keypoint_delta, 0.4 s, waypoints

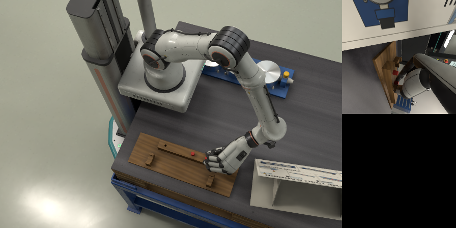R 17 1544 541, -77 57 29, -36 0 -93, 2, tips 21 48 177, 22 82 179, 9 62 105, -14 57 93, -30 56 84. Base. Camera 1748, -8 90 43, 100 9 0

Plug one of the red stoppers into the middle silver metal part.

R500500500498500496502500504t501511497i502488496m500499495r500500496l501501496 B500500500
